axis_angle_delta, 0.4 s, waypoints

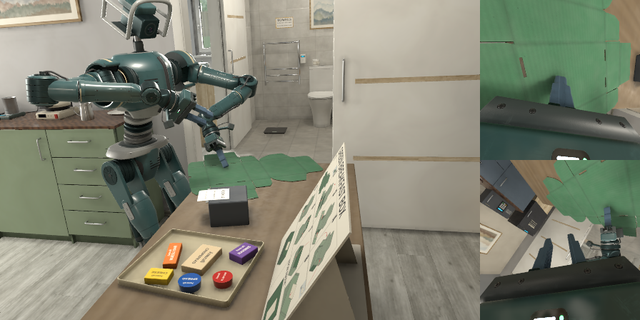R 442 -161 248, 46 73 -52, -75 0 -66, 30. L 389 12 19, 54 -22 -81, 26 -88 41, 0. Base. Camera 1205 -1227 522, -49 81 -31, 87 50 -6

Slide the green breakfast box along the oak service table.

right position: 0.0 0.0 0.0
left position: -3.3 1.7 -0.4; rotation: 0.40 0.92 0.01 0.9; gripper: 0.0
base: 0.0 0.0 0.0
